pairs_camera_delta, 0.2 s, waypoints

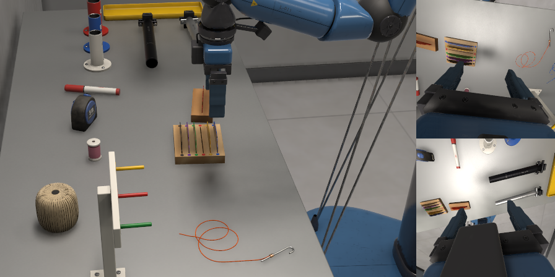R -124 -398 1641, -2 83 55, -6 -55 83, 94. L 13 -80 1329, -2 83 55, 6 55 -83, 94. Camera 854, 2 -83 -55

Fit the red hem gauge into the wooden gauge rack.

R: position x=+0 y=+0 z=+0 | L: position x=+0 y=+0 z=+0 grip=-40
